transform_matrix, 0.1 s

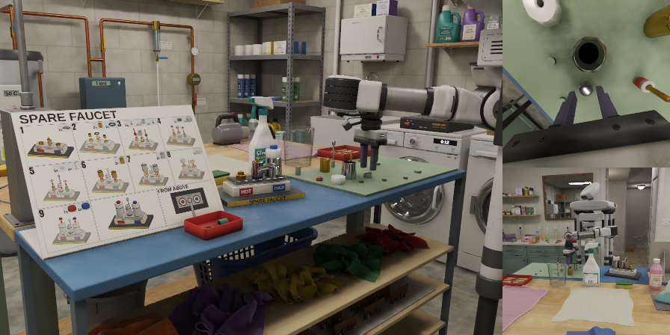R 654 -38 911, 0 1 -100, 99 -15 -1, 37. Base. Camera -339 1082 1208, 82 -54 -21, -55 -84 1
matrix: 0.147 0.989 -0.005 0.654 0.989 -0.147 0.005 -0.038 0.004 -0.006 -1.000 0.911; gripper: 0.037
base: 0.000 0.000 0.000

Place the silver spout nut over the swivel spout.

matrix: 0.147 0.989 -0.005 0.653 0.989 -0.147 0.005 -0.037 0.004 -0.006 -1.000 0.903
